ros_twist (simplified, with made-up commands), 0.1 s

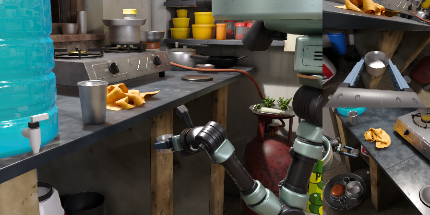R 469 28 760, 77 -53 -34, -53 -84 10, 62. Camera -18 953 1107, 47 -86 -22, -88 -48 0

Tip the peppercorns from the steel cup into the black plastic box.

twist: {linear: {x: -0.054, y: -0.130, z: 0.230}, angular: {x: 0.16, y: -0.17, z: -0.39}}
gripper: {position: 0.045}
